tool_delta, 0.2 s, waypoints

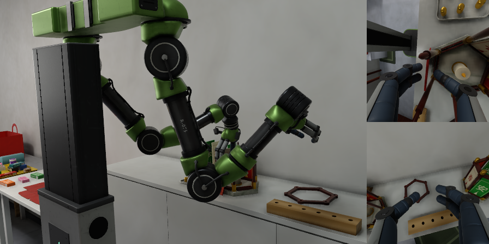R 410 223 1148, 64 58 50, 62 0 -79, 32, tips 0 -25 145, 12 24 147, -12 24 147. L 157 371 1417, -29 95 -14, 65 30 70, 22, tips 0 20 146, 12 -19 147, -12 -19 146. Base. Camera 509, 0 14 99, 100 3 0

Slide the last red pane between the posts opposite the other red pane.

R500500500500500500501t500501500i500500500m500500500 L500500500500500500491t500495500i500505500m500504500 B500500500
